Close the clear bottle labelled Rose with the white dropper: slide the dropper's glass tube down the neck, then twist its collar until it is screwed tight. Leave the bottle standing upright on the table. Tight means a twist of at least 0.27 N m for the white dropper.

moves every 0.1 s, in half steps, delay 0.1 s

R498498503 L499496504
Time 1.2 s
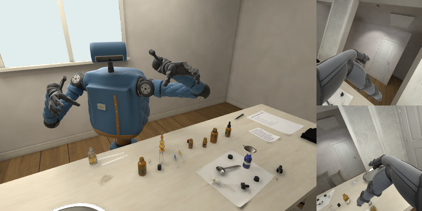C525 R392593440586542469479474406096t517487622i529606624m506607625r482607621e323647502 L522552408494537407407533518096t517513622i529394624m506393625r482393621e561588479

R499494504e492492504 L499492504
R499484504e475470509 L499484504e500484503
R499470504e467452513 L498472506e501470506
R499460504e470440515 L499458507e501456508
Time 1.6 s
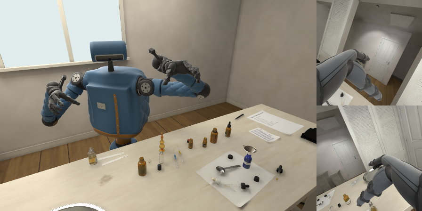C525 R392589440586542469479474406096t517487622i529606624m506607625r482607621e318641503 L522549408494537407407532518096t517513622i529394624m506393625r482393621e561585479

R499450504e475432513 L499448504e503444512
R498442503e477428507 L499442504e503432515
R498450503e483438509 L498450503e502438514
R498458503e487448513 L498458503e503448512
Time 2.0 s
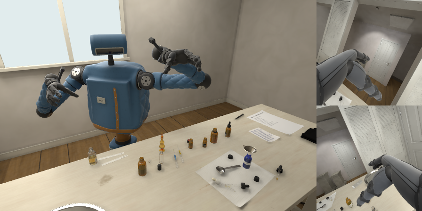C525 R392578440586542469479474406096t517487622i529606623m506607625r482607621e313625505 L522538409494537407407532518096t517513622i529394623m506393625r482393621e561571482

R499456502e490448510 L498454503e503446512
R499454502e491446508 L499452502e503444512
R499456504e491448511 L499456502e501448511
R499458504e491450511 L499458504e503450510
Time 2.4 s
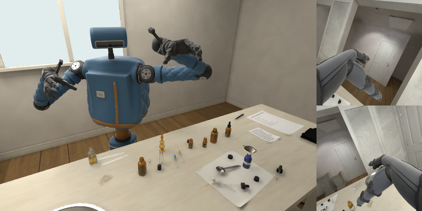C525 R392569440586542469479474406096t517487622i529606623m506607625r482607621e311614507 L522528409494537407407533518096t517513622i529394623m506393625r482393621e562559485

R499458502e493450509 L499456504e501448511
R499456502e494450508 L498454503e501446511
R498456503e492448507 L499456502e501446511
R498460503e493452509 L499460502e501452508
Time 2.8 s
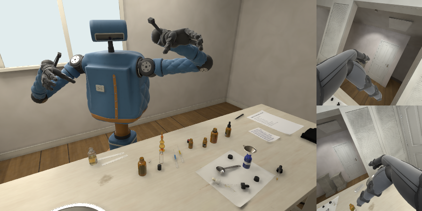C525 R392560440586542469479474406096t517487622i529606623m506607625r482607621e310602509 L522519408494537407407533518096t517513622i529394623m506393625r482393621e562548487

R499462502e493452509 L499460504e501454506
R499468502e493454512 L498466503e502460504
R499476502e493464512 L498476503e502472501
Re494480508 Le500488500
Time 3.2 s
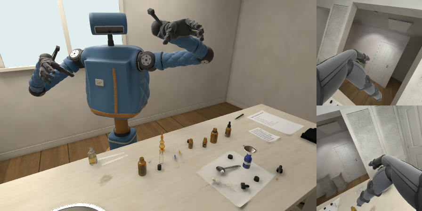C525 R392553440586542469479474406096t517487622i529606623m506607625r482607621e308592511 L521512408495537407407533518096t517513622i529394623m506393625r482393621e562540487

hold
hold
L500494503
hold
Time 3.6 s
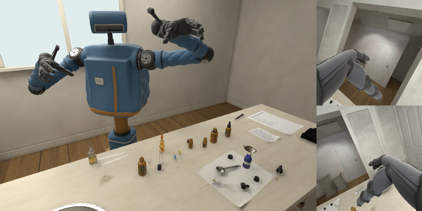C525 R392553440586542469479474406096t517487622i529606623m506607625r482607621e307592512 L522512408494537407407532518096t517513622i529394623m506393625r482393621e563540487

hold
Lm500505500r500501500
Lm500529496r502518501
Lm500553478r504547491
Li500501500m500554461r505563462
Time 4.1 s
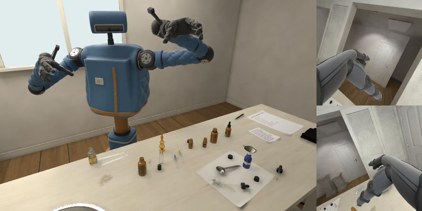C525 R392553440586542469479474406096t517487622i529606623m506607625r482607621e308591512 L522512408494537407407532518088t517513622i529394623m506422620r484413622e563540487

Lm500534456r503547446
hold
Lm500501488
Lm500500496
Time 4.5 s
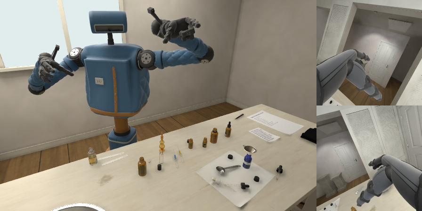C525 R392553440586542469479474406096t517487622i529606623m506607625r482607621e308591512 L522512408495537407407532518071t517513622i529395624m506456577r487460569e562540487

Rt500502501i500498501m500498500r500498500 Lt500498501i499506502r500500498
R499506502t500507502i499493501m500492500r501492500 L502504504501502498500t500493502i499513502m500501499
R499516502501500498500t500511501i499489501m500488500r501488500 L504516501502504494500t500489502i498516501
R501534498502500497500t500510501i499488500m500488500r501489500 L510532497507508488500t500490501
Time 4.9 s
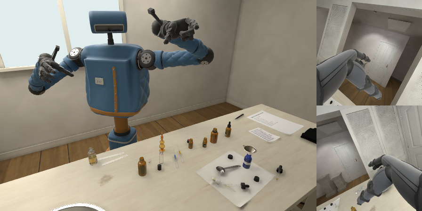C525 R392555440586541470479475406089t517493624i528599625m506600625r483599621e308593513 L522514408494538408408534520059t517507624i528407626m506456575r487460567e562546485

R501552496502502497500t500512500i499489500m500488500r501489500 L517548495511512483500t500488500i499509499e476640456
R502568494505502497500t500506501i500497501m500498500r501494500 L522564492513516480500t500490500i499511500e467650474
R503576492505502497500t500501500i500499500m500499500r500499500 L527576491516518477500t500489500i499511500e466638504
R503582492504502495500t500502500i500498500m500498500r500498500 L529578492517518475500t500489500i500505500
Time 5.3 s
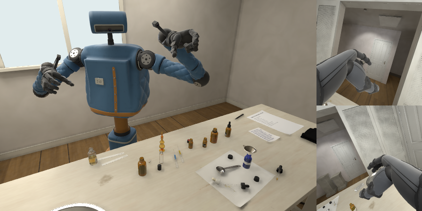C525 R393570437587540470477479405072t517503624i528591625m506592625r484590621e310601520 L527529406489549413417544535039t517494624i527420625m506456575r487460567e556577480

R502582494505500494500t500509500i500494500m500496500 L529578492518518474500t500490500i500504500
R502584491507500495500t500499500i500500499m500499500r500499500 L527580491518518474500t500498500i500505500m500500499
R500584490507502495500t500499500i500500499m500499500r500499500 L527580491515520474500t500503500i500501500
R502584491505502494500t500498500i500501500m500499500 L526580490515520474500t500499500e484550559
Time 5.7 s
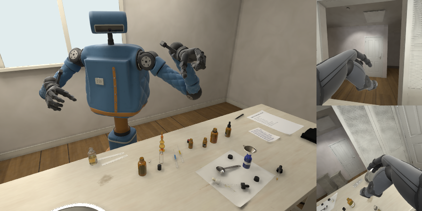C525 R394589435588538471476484404068t517505624i527588624m506589625r484589621e313608528 L533548403488562422434554553030t517487624i526425625m506456575r487460567e550596490

R502582491505502494500t500501499 L526580490517518475500t500496500i500498500e493532558
R502582491505502497500 L526580493517518475500m500500501
R502584491505502497500 L525580491518520474500t500492499i499510499m500500499r500500499
R502584491507502495500 L526578490518520474500t500499500i500501500m500500501r500499500
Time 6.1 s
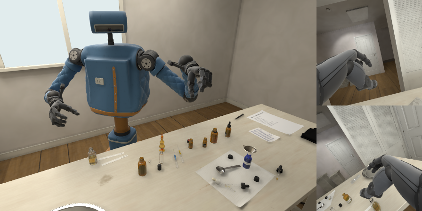C525 R394608432589535472474488404066t517506623i527588625m506588625r484588621e317613533 L540567401491574433454557569026t517483624i526425625m506456575r487460566e549602502

R502582491507502495500 L526578490517518475500i500499500
R505582491505502497500 L526578490517518475500m500500501r500500501
R505584491505502497500 L524580488517520475500
R510580490507502495500 L523580490517520475500
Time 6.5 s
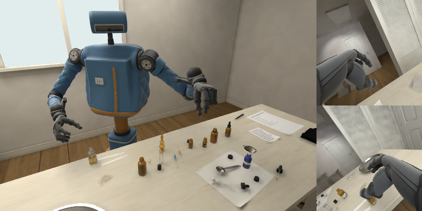C525 R395627430590533472473494404066t517506623i527588625m506588625r484588621e320615533 L546586398497583445476553581027t517483624i526425625m506456575r487460567e550601510

R517576491507502495500 L525580491517520475500e519476518
R523570493505502497500 L526580490517518475500e521472512
R525560494504502495500 L523580490518518474500
R518542496 L523578490518520474500
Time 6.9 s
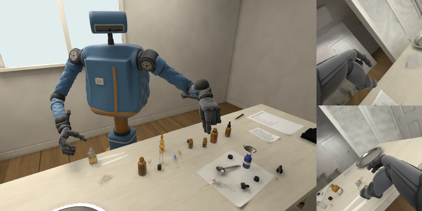C525 R401643427591531473472499404066t517506623i527588625m506588625r484588621e325618530 L552605396507590456499544590027t517483624i526424625m506456575r487460567e554596512

R511524499503500500500 L525580491517520475500
R506510499 L523580490515518474500
L520580490515518474500
R498498503 L517580491517520475500
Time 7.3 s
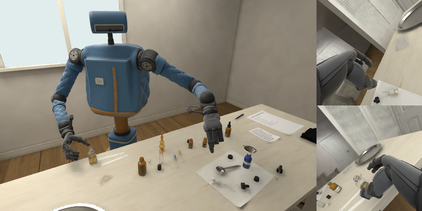C525 R402647427591531473472500404066t517506623i527588625m506588625r484588621e327619528 L558624393519592466520530593027t517483624i526424625m506456575r487460567e558590509

L516582492517520475500
L511576493516518477500
L507566495513514480500
L505546497508510486500
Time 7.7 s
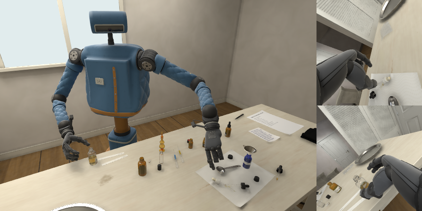C525 R402647427591531473472500404066t517506623i527588625m506588625r484588621e327619528 L561642391532591474537513592027t517483624i526424625m506456575r487460567e559585501

L503526500505508491500
L500510503504504495500
hold
hold
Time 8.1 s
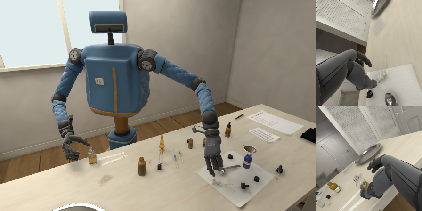C525 R402647427591531473472500404066t517506623i527588625m506588625r484588621e327619529 L562646391535591476540509591027t517483624i526424625m506456575r487460567e559584498

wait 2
R498496503 L496494505
R498494503
L498494503
hold
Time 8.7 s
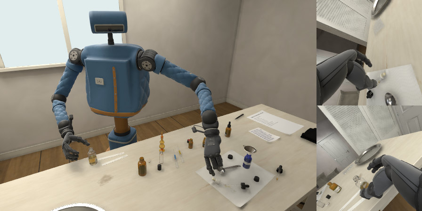C525 R402646427591531473472500404066t517506623i527588625m506588625r484588621e327619529 L562646391535591476540509591027t517483624i526424625m506456575r487460567e559584499

hold
R504502501 L499500502
R510506500 L502508501
R521510496 L504522498
R529516492 L508532496
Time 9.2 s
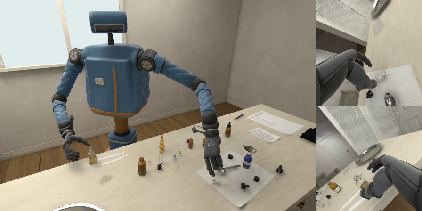C525 R404648427591531473472500404066t517506623i527588625m506588625r484588621e329620528 L562647391535591476540509591027t517483624i526424625m506456575r487460567e558585497

R536520490498502499500 L511536493
R536518490 L509538492498500499500
R529514492 L507532495
R522508494 L507520498
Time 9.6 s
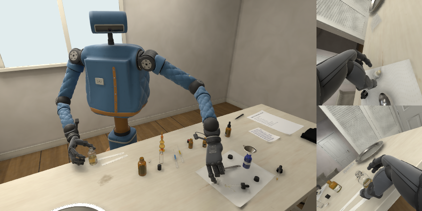C525 R412652424591530472471500404066t517506623i527588625m506588625r484588621e337623525 L564657389535591476540509591027t517483624i526424625m506456575r487460567e555589494

R514504498 L504510501
R507502501 L502504501
L499500502
hold
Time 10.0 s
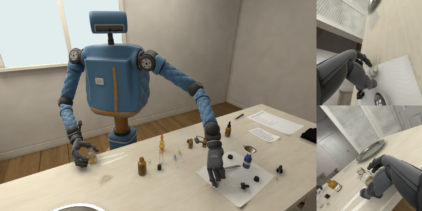C525 R415654423591530472471499404066t517506623i527588625m506588625r484588621e340623524 L565659388535590476540509591027t517483624i526424625m506456575r487460567e554590493

hold
Rt500504500i500498500m500497500r500497500 Lt500496500i500503500
Rt500506500i500496500m500495500r500495500 Lt500493500i500505500
Rt500506500m500495500
Rt500505500i500496500m500495500r500495500 Lt500494500i500505500
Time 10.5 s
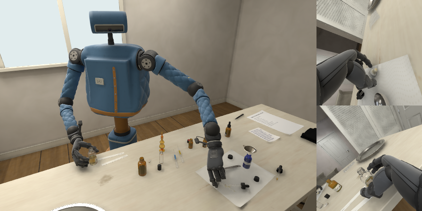C525 R415654423591531472471500404058t517510623i527585625m506584625r484584621e340623524 L566659388535590476540509591019t517478624i526428625m506456575r487460567e554590493

Rt500505500i500496500m500495500r500495500 Lt500495500i500505500
Ri500496500m500495500r500495500 Lt500495500i500505500
Rt500504501i500496500m500495500r500495500 Lt500495500i500505500
Rt500503501i500495500m500495500r500495500 Lt500495500i500505500
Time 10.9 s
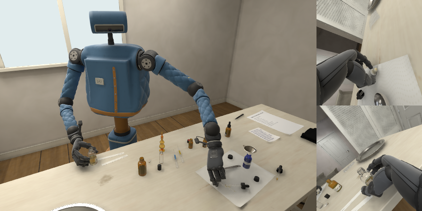C525 R415654423591531472471500404048t517515623i527580625m506578625r485579621e340623524 L565659388535590476540509591011t517472624i525434625m506456575r487460567e554590493

Rt500504500i500495500m500495500r500495500 Lt500495500i500505500
Rt500504500i499495500m500495500r500495500 Lt500495499i499505499m500500499r500500499
Rt500505500i499494500m500495500r500495500 Lt502485495i499514495m500500497r500500497
Ri499494500m500495500r500495500 Lt503475490i498523490
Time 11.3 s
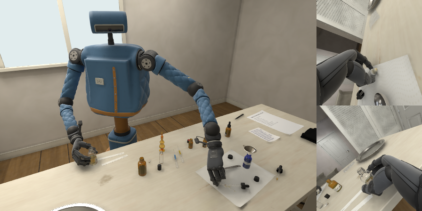C525 R415654423591530472471500404038t517520624i526574625m506573625r485572621e340623524 L565659388535590476540509591007t516470624i525436625m506456574r487460566e554590493

Rt499500500i499494500m500500499r500495500 Lt504473489i498525488m500500497r500500497
Ri499494500r500495500 Lt505473490i498526489m500500497r500500497
Rt500511498i500495499m500496499r500495500 Lm500500497r500500497
Rt502523495i499491497m500493499r500497499 Lt508474490i498525489m500500497r500500497
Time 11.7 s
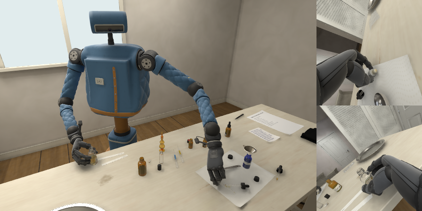C525 R415654423591530472471499404035t517519624i526569625m506572624r486568621e340623524 L566659388535590476540509591005t513468623i525438625m506456570r487460562e554590493

Rt503532491i499487496m500491498r500496499 Lm500500497r500500497
Rt503529491i499486496r500495498
Ri499485496m500491498r500495499 Lt509474490m500500497r500499497
hold
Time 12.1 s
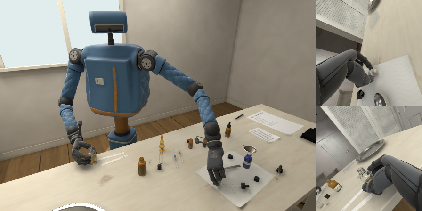C525 R415654423591531472471499404032t518522623i526570625m506571624r486568621e340623524 L566659388535590476540509591005t513468623i525438625m506456567r487460559e554590493

Rt502528492 Lm500500497
Lr500499499
L498490503
L498480503m500499499r500499499
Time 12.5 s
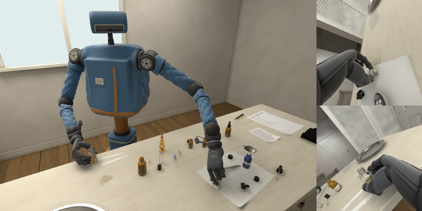C525 R415654423591531472471499404032t518522624i526569625m506571625r486568621e340623524 L565659388535590476540509591005t514468623i525438625m506456564r487458557e555590493

R499500502 L492466504502500501500
L481454505503500505500
R498502503 L461450510507500511500
L440450514513502515500t509473489r500499500
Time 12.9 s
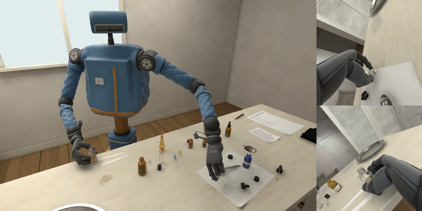C525 R415654423591530472471499404032t518522624i526569625m506570625r486567621e340623524 L561651389531593478540508591006t514468623i525438625m506455564r486458556e558585494

L422452515518504519500
L409456515520504523500
L405460517520504523500
L404460519522504524500
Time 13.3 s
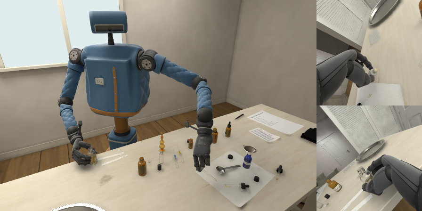C525 R415654423591530472471499404032t518522624i526569625m506570625r486567621e340623524 L542642393515598492542501591006t516469623i525438625m506455564r486457556e559580492

L404458519520504526500
L404458519520504526500
L404460519522504524500
L404460519522504524500
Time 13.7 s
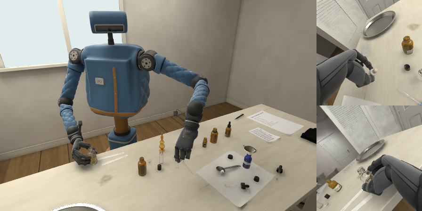C525 R415654423591530472471499404032t518522624i526569625m506570625r486567621e340623524 L520634397497600508545495589006t516469623i525438625m506455564r486457556e558579487

L404462519520504526500
L405462517520504526500
L402462518520504526500
L402462518520504526500
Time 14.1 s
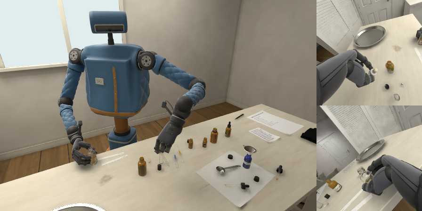C525 R415654423591530472471499404032t518522624i526569625m506570625r486567621e340623524 L498625401478595524549490587006t516469623i525438625m506455564r486457556e553584480

L404462519522504524500
L405462517520504523500
Rt501528492m500491497 L405466517519504525500
L407470519519504525500
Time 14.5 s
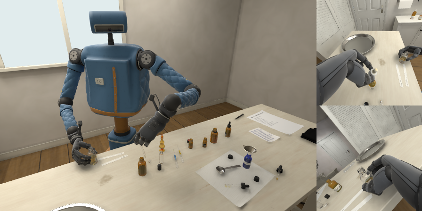C525 R415654423591530472471499404032t518522624i526569625m506570625r486567621e340623524 L476618405463584539554486583006t516469623i525438625m506455564r486457556e544590472

L408478520517504521500t508473490i498526488
L410486518515502517500
L412496518513502515500
L416504516512502514500
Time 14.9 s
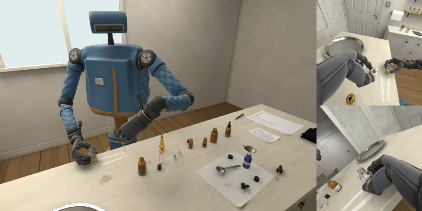C525 R415654423591530472471499404032t518522624i526569625m506570624r486567621e340623524 L456615409453573550558483580006t517469624i525438625m506455564r486457556e534597467

L418508517510502513500
L418510517509502512500
L418510517509500512500
L418508517510500513500
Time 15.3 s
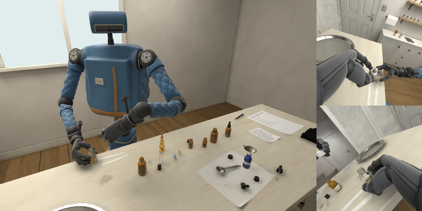C525 R415654423591530472471499404032t518522624i526569625m506570624r486567621e340623524 L437617413447564556561483577007t518469624i525438625m506455564r486457556e524604464

L426508516509502512500
L436506514505502509500
L456504511505500507500
L474502507
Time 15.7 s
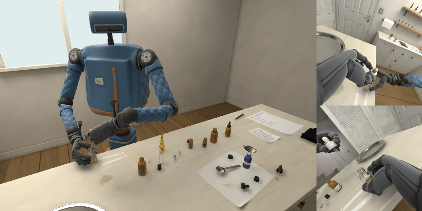C525 R415654423591530472471499404032t518522624i526569625m506570624r486567621e340623524 L423618416443556560563483575007t518469624i525438625m506455564r486457556e514608463

R500502503 L489500504
hold
hold
hold
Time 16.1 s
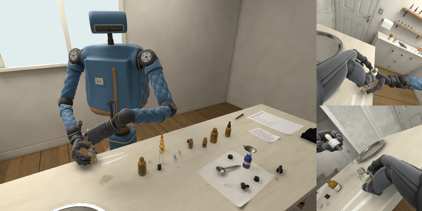C525 R415654423591530472471499404032t518522624i526569625m506570624r486567621e340623524 L422619416443556560563483576007t518469624i525438625m506455564r486457556e514608462

hold
L502498501
Lt505472489
L502498501502500501500
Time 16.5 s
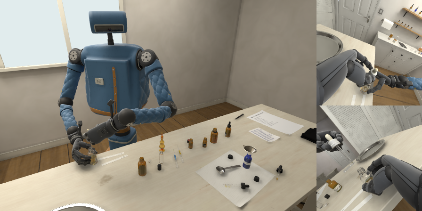C525 R415654423591530472471499404032t518522624i526569625m506570624r486567621e340623524 L422619416443556560563483576006t518469624i525438625m506455564r486457556e514608463

hold
hold
hold
Rt500528492m500490497r500495498 L495498506
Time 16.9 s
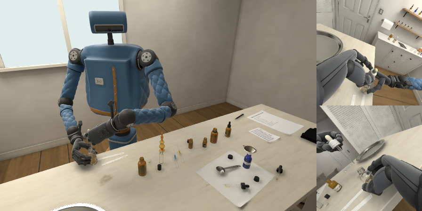C525 R415654423591530472471499404032t518522624i526569625m506570624r486567621e340623524 L422619416443555561563483576006t516469624i525438625m506455564r486457556e514608463

L490500513
L484502520498500499500
L482504524
L484506520
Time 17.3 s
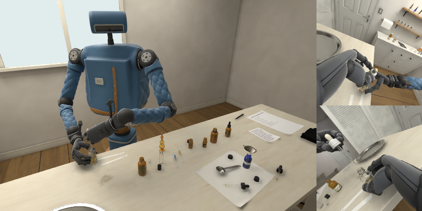C525 R415654423591530472471499404032t517522624i526569625m506570624r486567621e340623524 L419620419443556560563483576006t516469624i525438625m506455564r486457556e513609464

L489510514
L494514508
L498518503
L500522503
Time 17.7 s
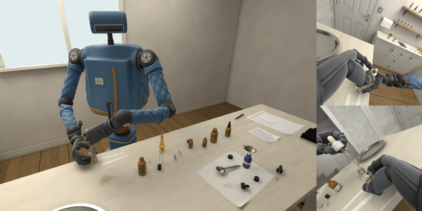C525 R415654423591530472471499404032t517522624i526569625m506570624r486567621e340623524 L418623421443556560563483576006t516469624i525438625m506455564r486457556e512611465

L500528503
L499534502
Ri499486496r500496499 L499540502
L500542503501500498500
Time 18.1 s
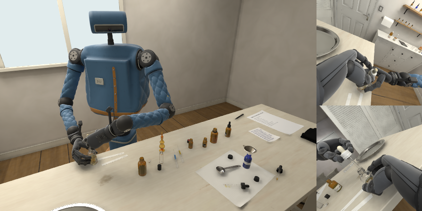C525 R415654423591530472471499404032t517522624i526569625m506570624r486567621e340623524 L418631421443556560563483576006t516469624i525438625m506455564r486457556e512613467

L500540503
L499532502
Rt503530491i499484495 L499526502
L500516503
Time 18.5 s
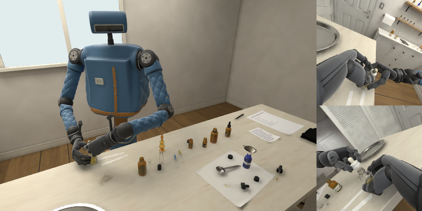C525 R415654423591530472471499404032t517522624i526569625m506570624r486567621e340623524 L418639421443556561563482575006t516469624i525438625m506455564r486457556e510615469

L500508503
hold
hold
hold
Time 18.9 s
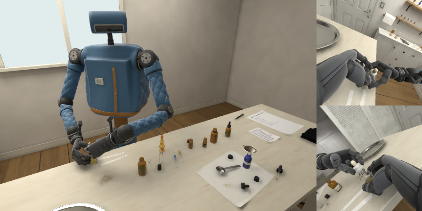C525 R415654423591530472471499404031t517522624i526569625m506570624r486567621e340623524 L418641421443556561563482575006t516469624i525438625m506455564r486457556e510615469

L502502501
L502506501t506479493i498520492
L499504502t502493498i499507498
Lt500501500i500499500
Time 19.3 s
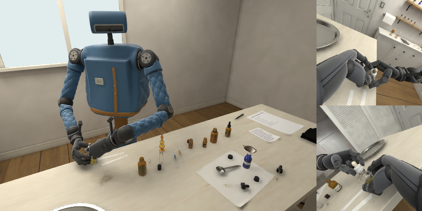C525 R415654423591530472471499404031t517522624i526569625m506570624r486567621e340623524 L418642421443556561563482575007t517470624i525438625m506455564r486457556e510615470

Li500499500
L500498503t500501500i500499500
Lt500502500i500498500
Lt500506500i500495500m500500502r500501502
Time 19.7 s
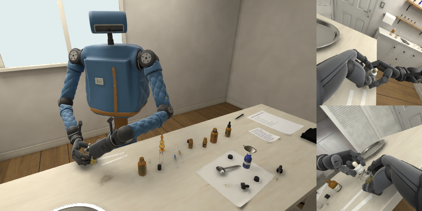C525 R415654423591530472471499404031t517522624i526569625m506570624r486567621e340623524 L418642421443556561563482575011t516472624i525435625m506455564r486457556e510615470

Lt501508500i501493500m500501505r500501505
Lt500505500i500495500m500502507
Lt500505500i501493501m500502508
Lt500513501i501484502m500498523r500500502
